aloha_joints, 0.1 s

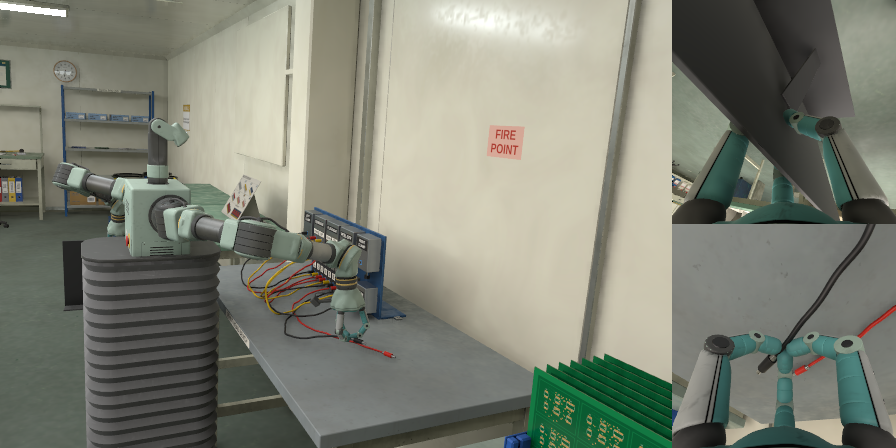R joints 98 71 -112 88 112 -88 8, 469 -530 57, 7 -10 -99, 82 58 0, 5, tips 0 -12 132, 9 7 131, -6 5 133. L joints 78 147 -107 112 -122 68 -136, -64 677 51, -2 25 -97, 3 -97 -25, 0, tips 0 7 147, 5 -6 146, -4 -6 145. Torso joints 375. Base. Camera -198 -1840 650, 41 89 -18, 91 -41 6
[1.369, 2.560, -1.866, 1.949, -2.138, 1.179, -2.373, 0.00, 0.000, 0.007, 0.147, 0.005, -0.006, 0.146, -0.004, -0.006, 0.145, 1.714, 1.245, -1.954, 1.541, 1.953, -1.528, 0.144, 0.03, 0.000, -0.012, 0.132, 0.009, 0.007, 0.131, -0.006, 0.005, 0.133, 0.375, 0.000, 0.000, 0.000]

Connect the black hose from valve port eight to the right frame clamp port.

[1.364, 2.565, -1.858, 1.956, -2.137, 1.181, -2.373, 0.40, 0.000, -0.031, 0.114, -0.035, 0.020, 0.097, 0.034, 0.020, 0.099, 1.776, 1.306, -1.940, 1.710, 1.965, -1.615, 0.150, 0.00, 0.000, -0.007, 0.130, 0.007, 0.004, 0.129, -0.001, 0.001, 0.128, 0.375, 0.000, 0.000, 0.000]
